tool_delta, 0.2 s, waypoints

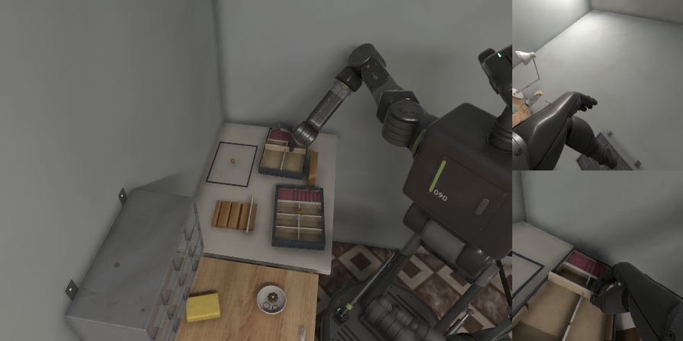R 136 1022 1116, -18 98 12, 23 -8 97, 0, tips 15 41 125, 24 55 125, 6 55 125, -10 43 56, -22 42 51. L 190 596 241, -85 -15 50, 42 36 83, 96, tips 15 12 123, 21 -106 124, 4 -106 125, -13 -107 122, -28 -104 102. Camera 1075, 0 72 70, 100 0 0

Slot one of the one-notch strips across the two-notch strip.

R500497502500500500501t501513495i498494498m500494497r500500500l501499501 L500500500501500500500
